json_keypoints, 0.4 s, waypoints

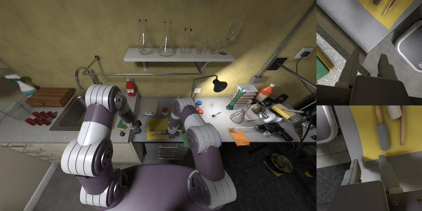R 436 -106 836, 9 0 -100, 100 1 9, 35. L 413 153 989, 24 -3 -97, -82 -54 -19, 36. Base. Head 0 48. Camera 21 0 1698, 67 0 -74, 0 -100 0
{"right": {"points": [425.4, -106.8, 955.6, 408.4, -106.7, 833.7, 463.0, -106.1, 838.5]}, "left": {"points": [384.6, 155.9, 1105.6, 390.4, 137.8, 983.9, 436.1, 168.0, 994.3]}, "base": [0.0, 0.0, 0.000], "head": [-0.002, 0.838]}

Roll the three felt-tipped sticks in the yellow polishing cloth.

{"right": {"points": [426.0, -106.9, 955.3, 409.0, -106.8, 833.4, 463.6, -106.2, 838.0]}, "left": {"points": [412.0, 105.4, 1024.2, 395.4, 100.8, 902.2, 450.5, 108.1, 907.2]}, "base": [0.0, 0.1, 0.000]}
